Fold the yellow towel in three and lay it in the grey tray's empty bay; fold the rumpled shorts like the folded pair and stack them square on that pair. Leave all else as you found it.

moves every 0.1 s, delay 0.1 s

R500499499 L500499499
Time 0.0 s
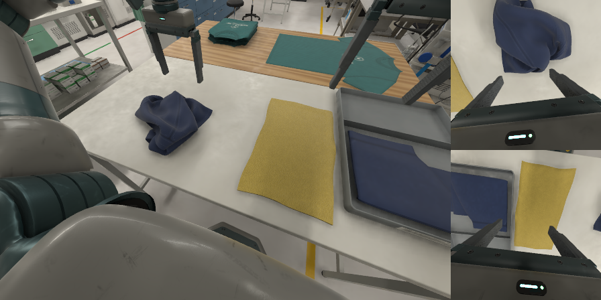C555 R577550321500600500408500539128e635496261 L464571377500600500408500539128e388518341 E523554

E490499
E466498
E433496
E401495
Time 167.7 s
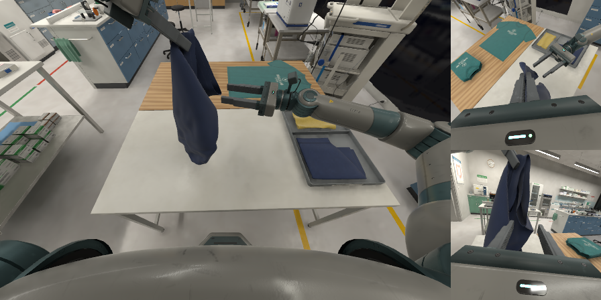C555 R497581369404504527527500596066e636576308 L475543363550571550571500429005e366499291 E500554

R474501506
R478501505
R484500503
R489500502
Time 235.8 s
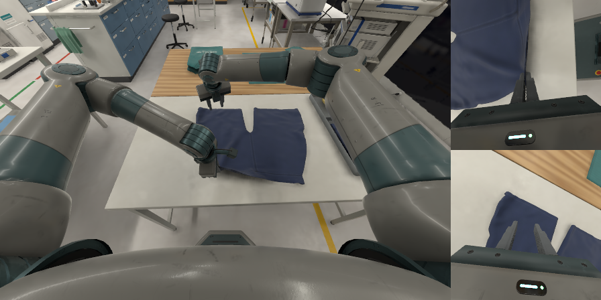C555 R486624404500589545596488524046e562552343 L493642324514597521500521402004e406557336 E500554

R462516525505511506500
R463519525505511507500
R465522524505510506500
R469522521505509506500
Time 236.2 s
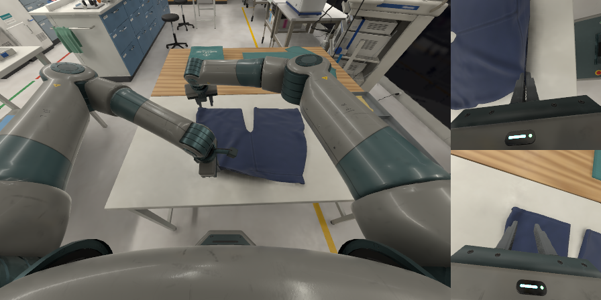C555 R473629413500587549599494510046e546557341 L493641324514597521501521402004e406556336 E500554

R475520517504508505500
R482515513503506504500
R488510509503504503500
R494506504
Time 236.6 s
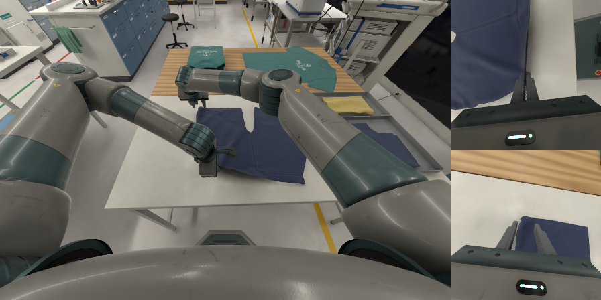C555 R464636419500585552600499501046e534563339 L493641324514597521501521402004e406556336 E500554

R498502501
hold
R501499499500500500500
hold
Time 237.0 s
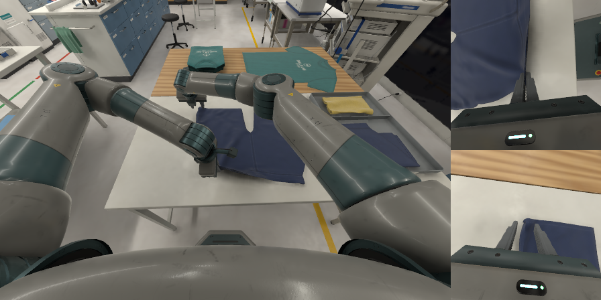C555 R463637420500585553600500500046e533564338 L493641324514597521500521402004e406557336 E500554

hold
hold
R501501499
R501503499500500499500
R502508499
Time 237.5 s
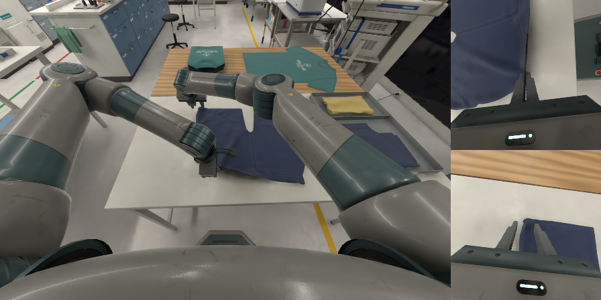C555 R463638420500585553600500500046e533564338 L493642324514597521500521402004e406557336 E500554

R502512498499500498500
R502515498499500498500
R502515498499500497500
R503512498
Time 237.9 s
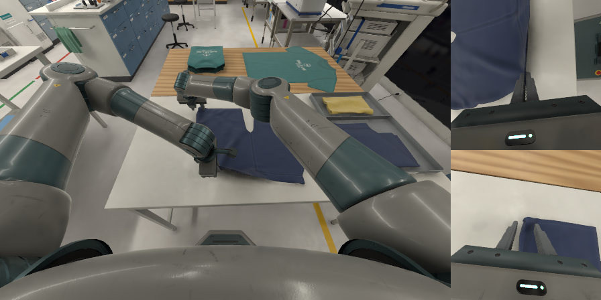C555 R463642420502585552600498500046e530567337 L493642324514597521501521402004e406557336 E500554

R502508499
R502504499500500499500
hold
hold
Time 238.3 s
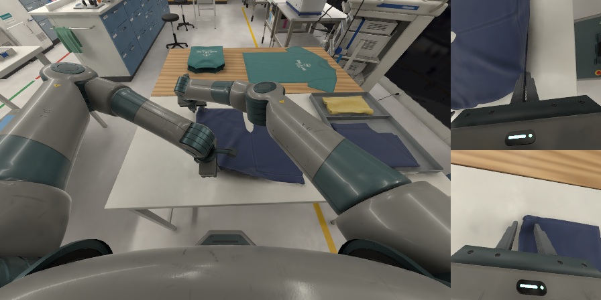C555 R463645420504585552600496500046e528569336 L493641324514597521500521402004e406557336 E500554

hold
R501499498
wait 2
R502498498
hold
R502498498
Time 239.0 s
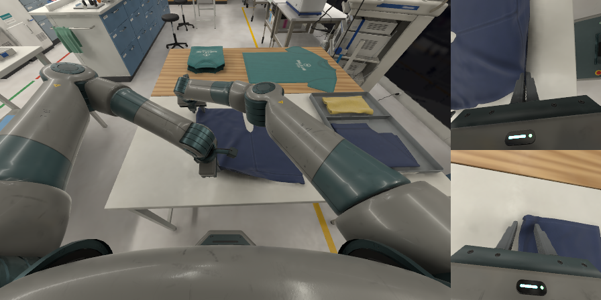C555 R463646420504586552600495500046e528569336 L493642324514597521500521402004e406557336 E500554

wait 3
R501499499
R501500499
hold
R501501498
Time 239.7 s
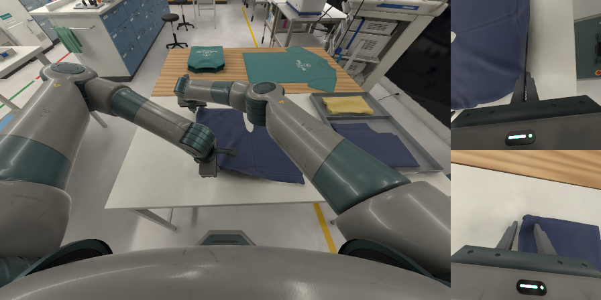C555 R463646420504585552600495500046e528569336 L493642324514597521500521402004e406557336 E500554

hold
hold
hold
R502500499
hold
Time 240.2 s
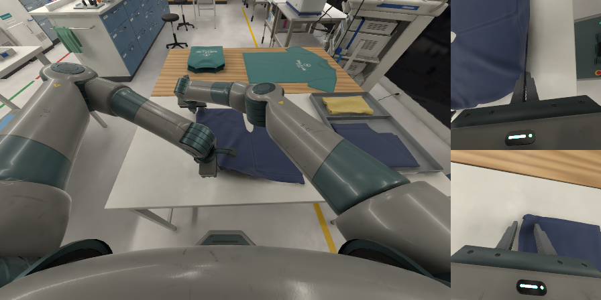C555 R463646420504586552600495500046e528569336 L493642324514597521500521402004e406557336 E500554

hold
hold
R501499499500500500490
hold
hold
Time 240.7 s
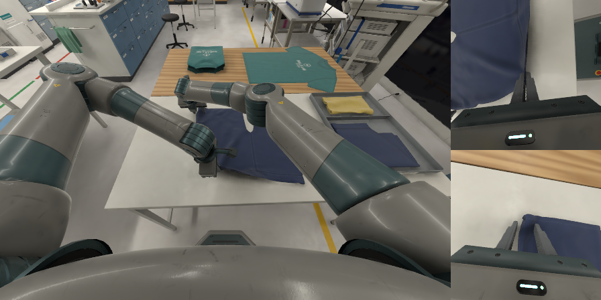C555 R464647420504586552600495500036e528569336 L493642324514597521500521402004e406557336 E500554

hold
R501499498500500500490
R501500498500500500490
hold
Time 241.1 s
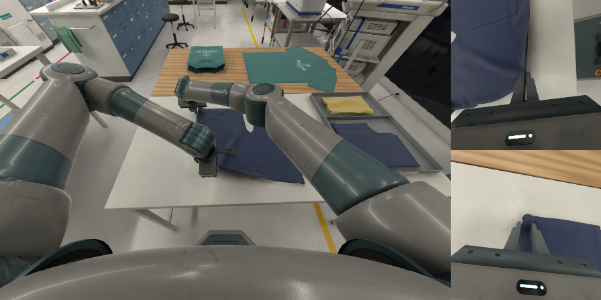C555 R464647420504586552600495500026e528570336 L493642324514597521500521402004e406557336 E500554

hold
R501500499500500501490
R501500499500500501490
R501500499500500500490
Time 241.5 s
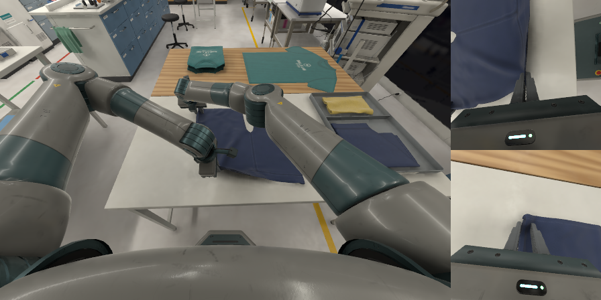C555 R463647420504586551600495500026e528570336 L493642324514597521500521402004e406557336 E500554

hold
R501500498
hold
R501500498500500501504
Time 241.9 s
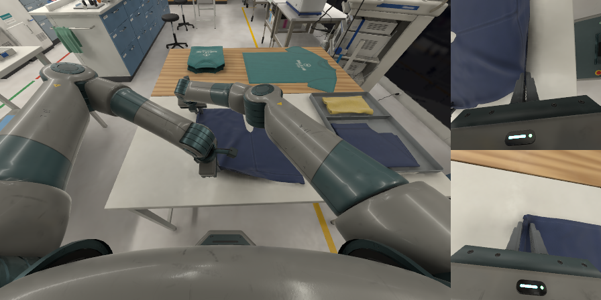C555 R463648420504586551600495500016e528570336 L493642324514597521500521402004e406557336 E500554

R501500499
R501500499500500500490
R501500499500500500490
R501501498500500500495
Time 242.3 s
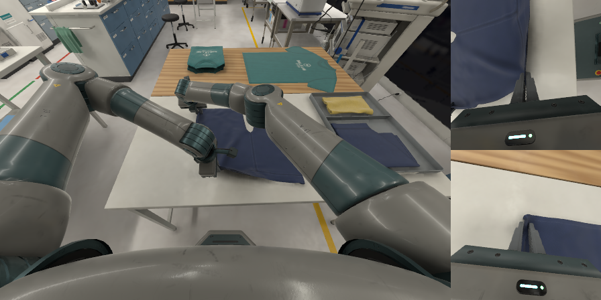C555 R463648420504586551600496500011e528570336 L493641324514597521500521402004e406557336 E500554

R502501499500500500495
R502501499
hold
hold
R502501499500500500490
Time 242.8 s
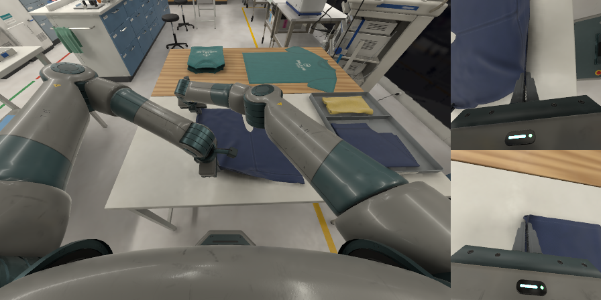C555 R463648420504586552600495500005e528570336 L493642324514597521500521402004e406557336 E500554

hold
R501500499
hold
hold
R501501499
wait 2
R501497499500500501500 L501497499500502501500
R502492499 L501495499501503501500
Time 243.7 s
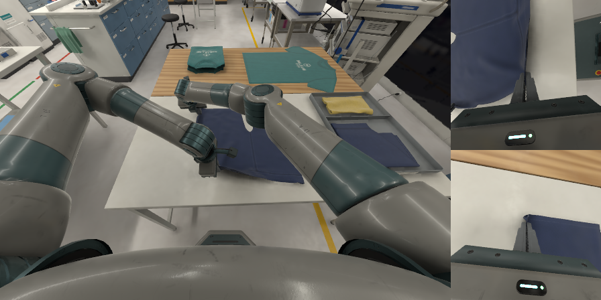C555 R463648420504586552600495500003e528570336 L493642324514597521501521402004e406557336 E500554

R502484499500500502500 L502491499501506502500
R503477499500500503500 L502488498502509504500
R505468499499500503500 L504484498503513505500
R507461499499500504500 L505481498503516506500
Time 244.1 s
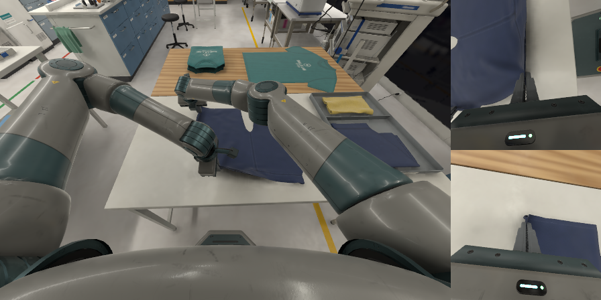C555 R464644420503586552600497500003e531568337 L493639324513597521494522403004e407554337 E500554

R510456499499500504500 L506479498504517507500
R511456498499500504500 L507478498504518507500
R515456499499500504500 L509478498504518507500
R517457499499500504500 L511479498503518507500e522471502
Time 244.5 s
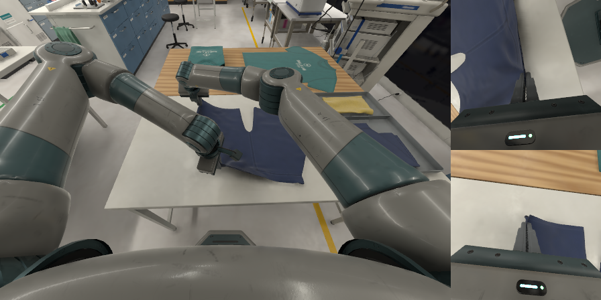C555 R467629419498586550600502500003e541558340 L495632324510597524471525408004e414543338 E500554

R520459499 L513479498503518508500
R523459499500500504500 L515480498503518508500
R526461499500500504500 L516481498502518507500
R528461499499500504500 L517481498502517507500
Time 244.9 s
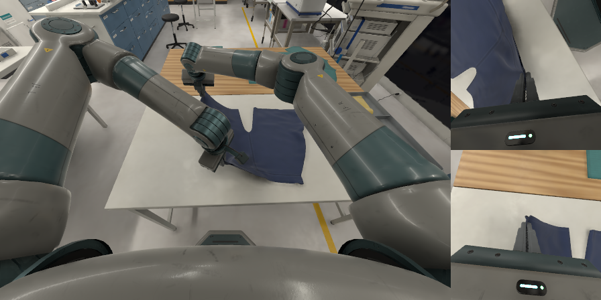C555 R473615420495586550600506500003e552550342 L499625324506596525450525417004e423534339 E500554

R530464498499500504500 L518482498502517507500
R531465499 L519483498502518508500
R534468498499500503500 L520484498502518508500
R535469499499500504500 L522485498501518507500
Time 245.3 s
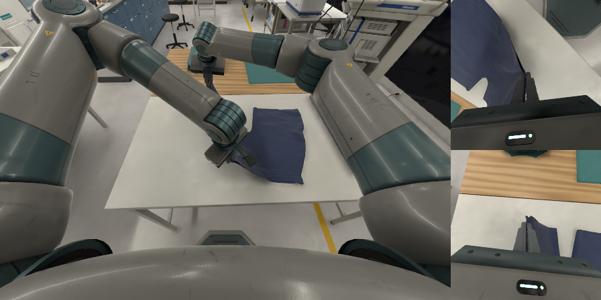C555 R483603419491587549600510500003e564544342 L505620324503596527432522430004e432527339 E500554

R537471499499500504500 L522486498501517507500
R538474499500500504500 L523487498501517507500
R539475499500500503500 L524488498501517507500
R540478498499500503500 L524489498501518506500e526488496
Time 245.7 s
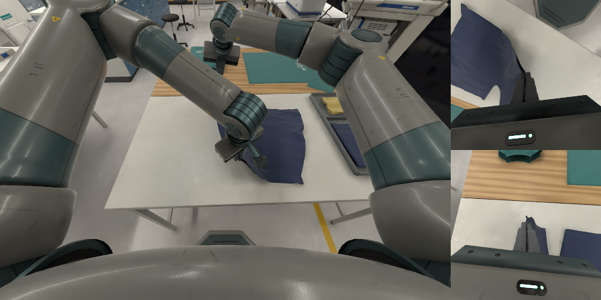C555 R494595420488587549599514500003e574541341 L511616323501596527419517444004e439523338 E500554

R541480499499500503500 L525490498501518505500
R541482499499500504500 L525491498500518505500
R542485499500500504500 L526493498500518505500
R543487499500500504500 L526495498500518505500
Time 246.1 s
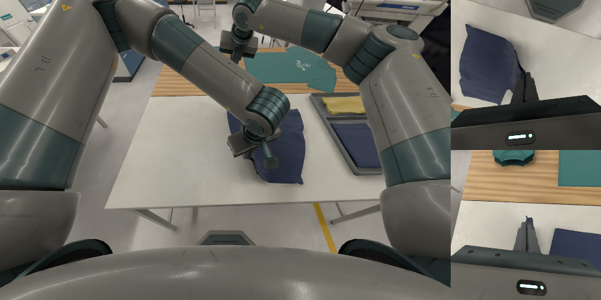C555 R508588420485587548598518500003e588540339 L520613323500596528408511462004e448519337 E500554

R544489499500500503500 L526496497500517504500
R544491499499500503500 L526496497500517504500
R544494498499500503500e535502485 L526497498499518504500
R544496498499500504500 L526498498499518505500
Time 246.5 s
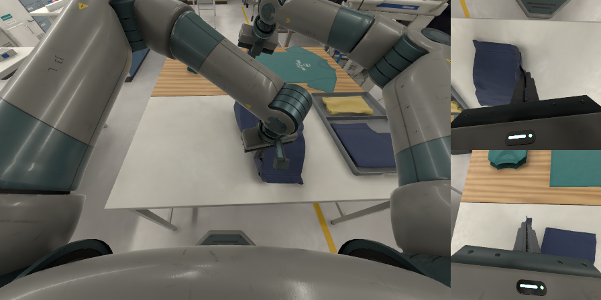C555 R523585420481586547598522500003e601540334 L529611323500596528402505482004e456519336 E500554

R544499499 L526500498499518505500
R544501499500500503500 L527501498499518505500
R544503499500499503500 L527502498499518504500
R544505499500499504500 L526503498499518504500
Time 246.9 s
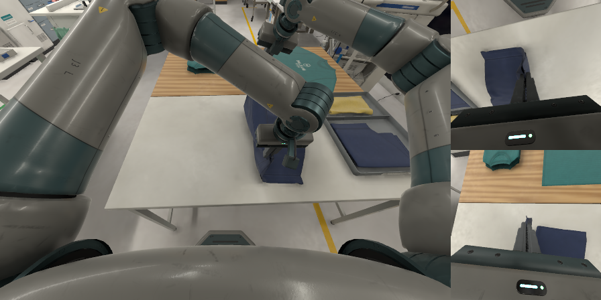C555 R540585420477586546597526500003e615542327 L539612323500596527400498506004e466520335 E500554

R543507499499500504500 L525504498499518504500
R543509499499500504500 L525505498498518504500
R542513499500500503500 L525507498498518504500
R541515499500500503500 L525508498498518504500
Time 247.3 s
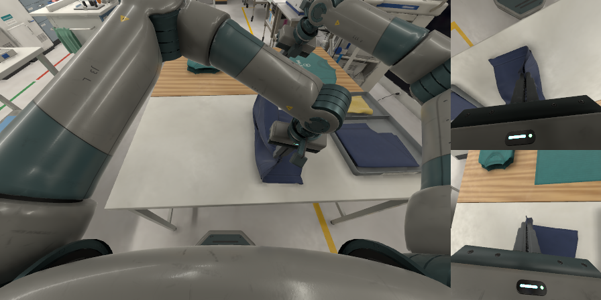C555 R555588420473585545595530500003e625546321 L548613323500597525404493527004e473523333 E500554

R540517499500500503500 L524510498498518504500
R539519498500500504500 L523510498498518504500
R538522498500500504500 L522512498498519504500
R537524499500500504500 L522513498498519504500
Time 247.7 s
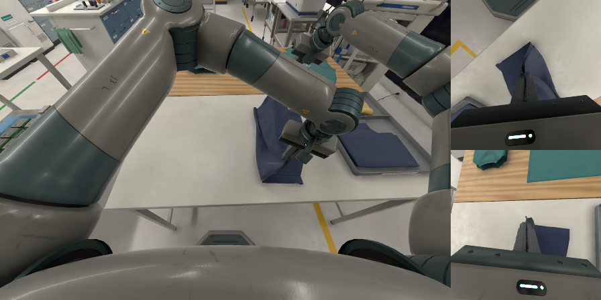C555 R569594420469584545594534500003e632552315 L557617323500597522412489547004e480528332 E500554

R535526499500500503500 L521514498498519503500
R533527499500500503500 L520514498497519503500
R531530499499500503500 L518515498497519503500
R529531499499500504500 L517517497497519503500
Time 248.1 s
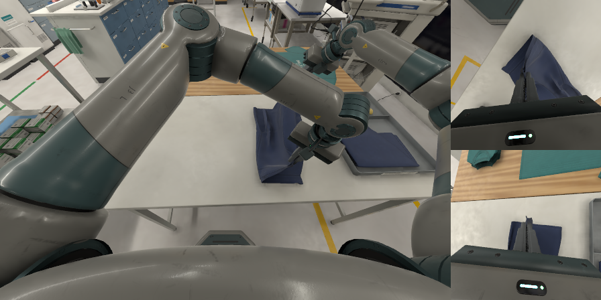C555 R581604420466583544592538500003e636558311 L564622322500598519426487566004e486533331 E500554

R526533499500500504500e506515493 L515518498497519503500
R524534499500500503500e504517494 L514518498497519503500e512528498
R522535499500500503500e502518495 L513518498497519503500e507542501
R520537499500500503500e500514499 L512519498497519502500e504557502
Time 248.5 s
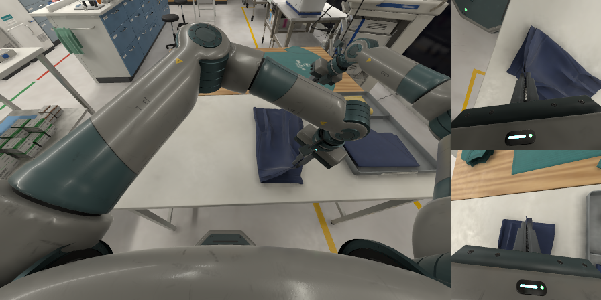C555 R591615420462582543591542500003e638563308 L570628322500599515443487581004e490542330 E500554

R517538499500500504500e498522498 L509520498497519502500e501564501
R513539499500500504500 L507521498497519502500e501566497
R510539498 L505521499497518502500e501560494
R508539499500500503500 L504518498497516502500e502550492
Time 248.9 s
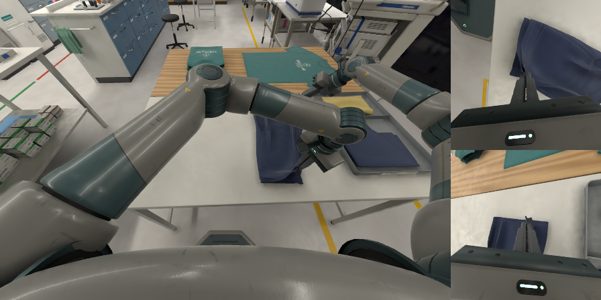C555 R597629420458580543589546500003e638570307 L573635322500599511463490592004e490563330 E500554

R505535499500500503500 L501512499498511501500e503535493
R503529499 L500506499
R501518499
hold
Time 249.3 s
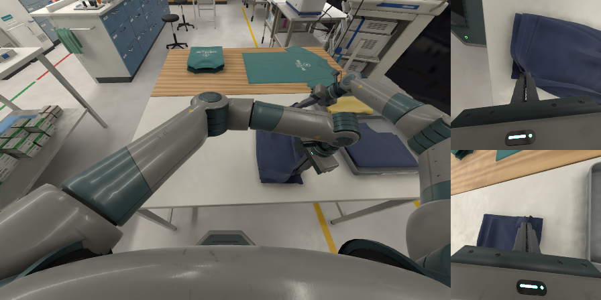C555 R599641420456579542587549500003e636576307 L574640322500600509475492596004e490572328 E500554

hold
R499498499500500501500 L499499498
hold
L499499499500501500500
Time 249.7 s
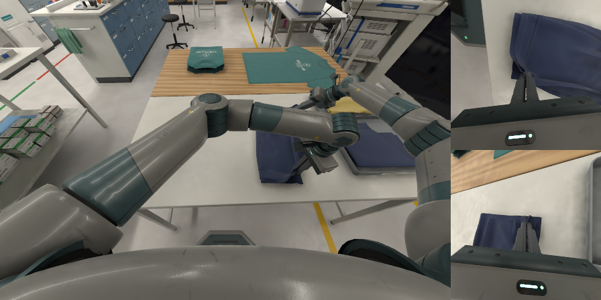C555 R599642420455579542587549500003e636576307 L574640322500600509475492596004e490572328 E500554

L499499499
hold
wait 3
R497498499 L498499499
hold
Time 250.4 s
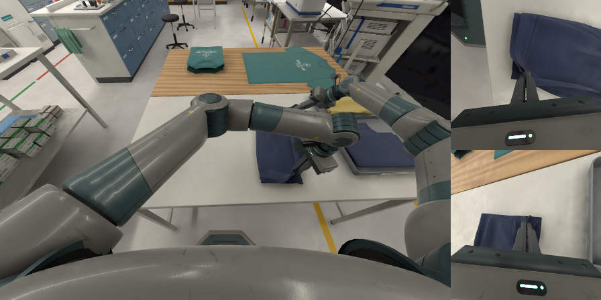C555 R599642420455579542587550500003e636576307 L574640322500600509475491597004e490572328 E500554

hold
hold
hold
R498498500 L498499498
R497498499 L497499498 B500499500
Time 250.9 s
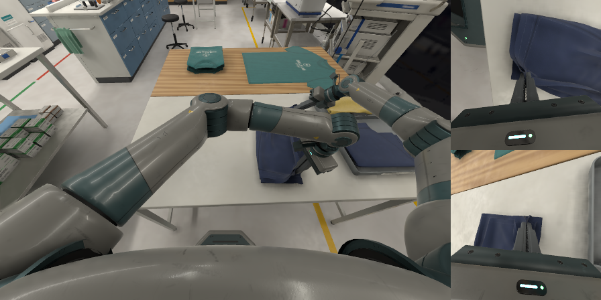C555 R599642420455579542587550500003e636576307 L574640322500600509475491597004e489572328 E500554

R496498499 L496499499 B500498500
R495498499 L495499499 B500497500
R494499499 L494499499 B500495500
R492498499 L492499499 B500494500
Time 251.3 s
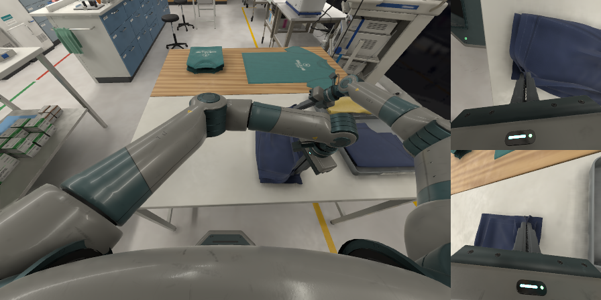C555 R597642420455579542587549500003e636576307 L573640322500600509475491597004e489572329 E500554

R491498499 L491499499 B500493500
R490498499 L489499499 B500492500
R488498499 L488498499 B500491500
R487499499 L487499499 B500490500
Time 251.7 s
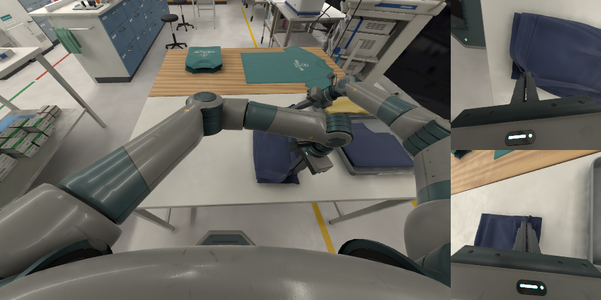C555 R595642420455579542587549500003e635576307 L570640322500600509475491597004e486572330 E500554

R485498499 L485499499 B500489500
R484498499 L484499499 B500488500
R482498499 L483499498 B500488500
R482499499 L482499499 B500487500
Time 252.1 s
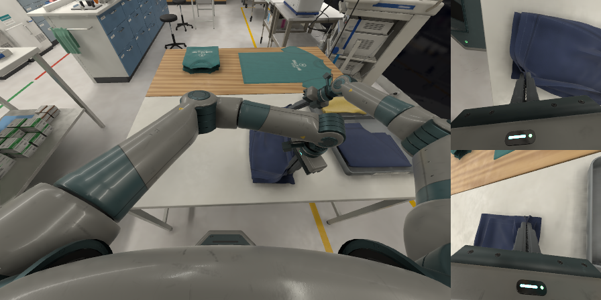C555 R590642420455579542587550500003e635576308 L565640322500600509475491597004e482572332 E500554

R481499499 L480499499 B500486500
R480498499 L480499499 B500485501
R479498499 L480499499 B500485501
R479498500 L479499499 B500484500
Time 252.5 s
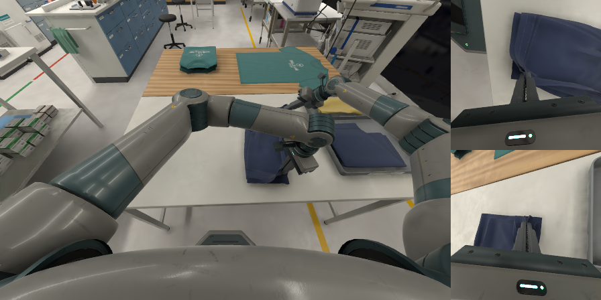C555 R583642420455579542587549500003e634576309 L558640322500600509475491597004e475572334 E500554

R478498499 L478499499 B500484500
R478499499 L478499499 B500483500
R477499499 L477499499e480504505 B500483500
R477499499 L477499498e481505504 B500483500
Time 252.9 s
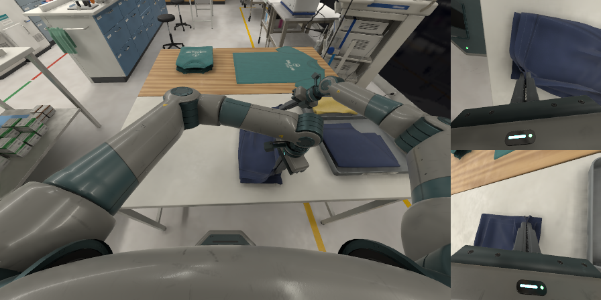C555 R577642420455579542587549500003e632576311 L552640322501600509475491597004e470572336 E500554

R477499499 L477499499 B500483500
R477498499 L477499499 B500483500
R477498499 L477499499 B500484500
R478498499 L477499499 B500484500
